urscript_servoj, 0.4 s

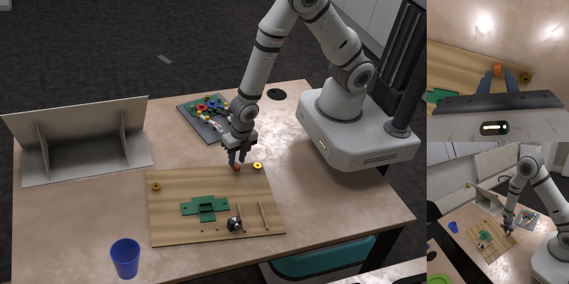R joints -7 37 131 0 12 -95, 443 50 49, 1 0 -100, -97 -23 -1, 30. Torso joints 486. Base. Camera 895 994 1076, -27 -69 -67, -95 30 6
servoj([-0.1301, 0.6383, 2.2864, -0.0055, 0.2119, -1.6633])
rq_move(186)
set_torso([0.486])
set_base([0.000, 0.000, 0.0000])

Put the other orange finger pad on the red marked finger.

servoj([-0.1295, 0.6954, 2.2754, -0.0038, 0.1664, -1.6662])
